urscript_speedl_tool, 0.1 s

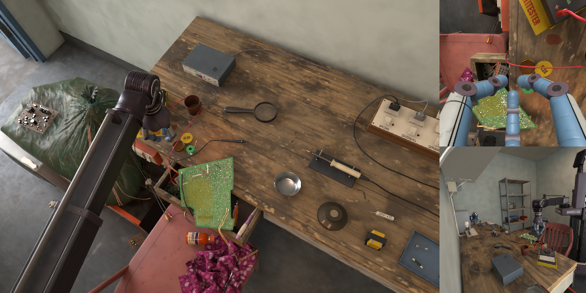R -272 945 539, -2 100 -4, 88 4 48, 16, tips 0 -17 147, 14 8 146, -14 8 146. Camera 1059, -9 88 46, 100 10 0

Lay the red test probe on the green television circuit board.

speedl(in_tool([-0.015, 0.001, 0.002, 0.08, -0.10, -0.07]), a=5)
rq_move(225)
set_thumb([0.000, 0.000, 0.000])
set_index([0.000, 0.000, 0.000])
set_middle([0.000, 0.000, 0.000])
